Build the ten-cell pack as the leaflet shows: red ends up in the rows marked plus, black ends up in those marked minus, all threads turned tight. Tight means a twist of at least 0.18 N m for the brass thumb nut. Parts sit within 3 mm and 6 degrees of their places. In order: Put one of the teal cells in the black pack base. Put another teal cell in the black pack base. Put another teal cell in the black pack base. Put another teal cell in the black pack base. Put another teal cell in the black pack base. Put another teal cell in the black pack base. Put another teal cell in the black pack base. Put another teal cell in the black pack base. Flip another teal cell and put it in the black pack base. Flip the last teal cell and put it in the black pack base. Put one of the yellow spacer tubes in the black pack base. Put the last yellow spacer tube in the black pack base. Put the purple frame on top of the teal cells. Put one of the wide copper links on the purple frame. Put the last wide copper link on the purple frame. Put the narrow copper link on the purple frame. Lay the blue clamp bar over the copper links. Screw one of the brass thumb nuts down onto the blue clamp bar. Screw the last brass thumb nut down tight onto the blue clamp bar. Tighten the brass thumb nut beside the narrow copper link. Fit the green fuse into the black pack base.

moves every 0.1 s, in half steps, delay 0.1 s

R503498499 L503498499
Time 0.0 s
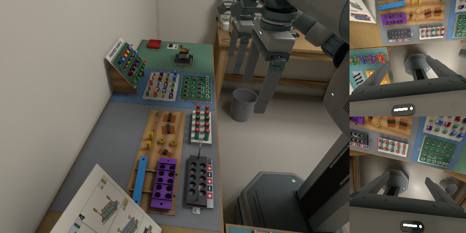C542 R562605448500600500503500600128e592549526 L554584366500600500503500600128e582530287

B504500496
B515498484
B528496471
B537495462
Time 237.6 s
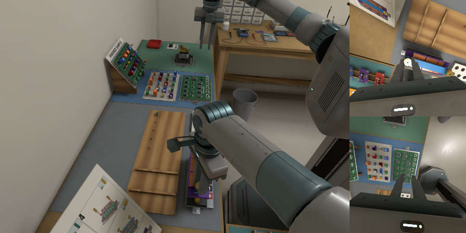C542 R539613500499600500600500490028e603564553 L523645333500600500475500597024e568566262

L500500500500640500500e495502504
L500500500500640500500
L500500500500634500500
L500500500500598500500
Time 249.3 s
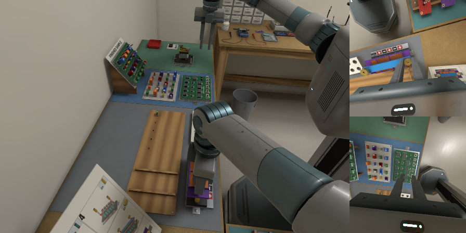C542 R539613500499600500600500490028e604564553 L523645333500600500471500404024e568562262

L503498499500638500500
L503498499500636500500e497506501
L503498499500636500500
L500498500500636500500
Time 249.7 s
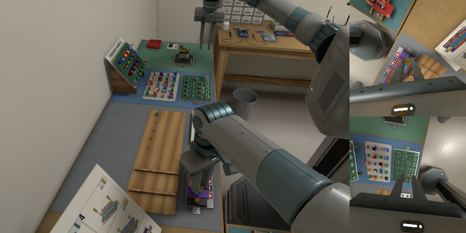C542 R539613500499600500600500490028e604564553 L523645333500600500409500459024e568564262

L500498500500638500500e493506505
L500498500500640500500
L500498500499640502500e495500504
L500498500499640502500
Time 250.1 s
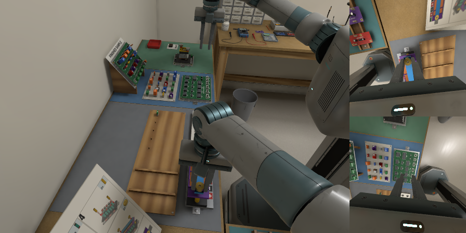C542 R539613500499600500600501490028e604564553 L523645333500600501403500524024e568565262

L500498500499640502500
L500498500499642502500e497502501
L500498500500642500500
L502498501500640500500
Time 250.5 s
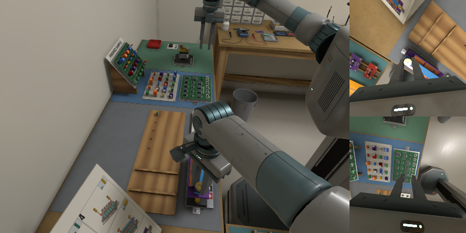C542 R539613500499600500600500490028e604564553 L523645333500600500446500584026e568565262

L502498501500638500500
L502498501500632500500e497502501
L502498501500598500500
hold
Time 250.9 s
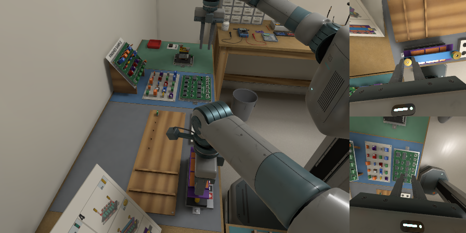C542 R539613500500600500600500490028e604564553 L523645333500600500518500598026e568566262

hold
hold
hold
hold
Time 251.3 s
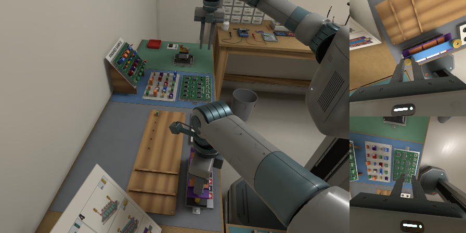C542 R539613500499600500600500490028e604564553 L523645333501600500533500594024e568566262

L503498499499536502500
L503498499500564500500
L503498499500564500500
L503498499500544500500
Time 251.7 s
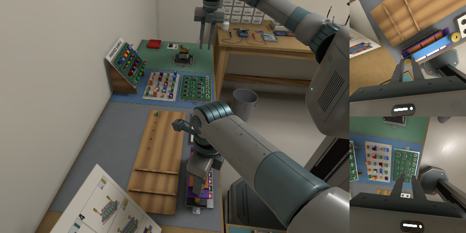C542 R539613500499600500600500490028e604564553 L523645333500600500554500584026e568567262

hold
hold
hold
hold
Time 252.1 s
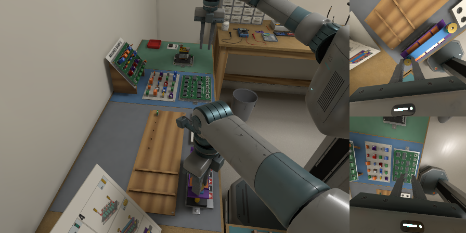C542 R539613500499600500600500490028e604564553 L523645333500600500560500580026e568567262

L503498499500502500510
L503498499500502500508
hold
hold
hold
